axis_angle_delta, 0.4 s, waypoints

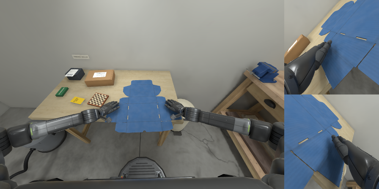R 446 -237 845, 10 3 -99, 97 23 11, 30, tips 55 104 74, 27 143 97, 4 154 102, -18 145 97, -39 121 88. L 440 221 844, 10 -4 -99, -94 33 -10, 29, tips 56 -104 74, 26 -144 97, 4 -153 102, -18 -145 98, -39 -121 88. Base. Head -1 48. Camera 71 -1 1481, 67 -1 -74, -2 -100 0

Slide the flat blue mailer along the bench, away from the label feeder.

right position: -0.9 0.2 -1.2; rotation: -0.11 -0.99 -0.03 0.2; thumb: 0.0 0.0 0.0; index: 0.0 0.0 0.0; middle: 0.0 0.0 0.0; little: 0.0 0.2 -0.3
left position: -1.0 -0.2 -1.0; rotation: 0.12 -0.99 -0.08 0.1; gripper: 3.0; thumb: 0.0 0.0 0.0; index: 0.1 -0.1 -0.1; middle: 0.0 0.0 0.0; ring: 0.0 0.0 0.0; little: 0.0 -0.2 -0.3
base: 0.0 0.0 0.0
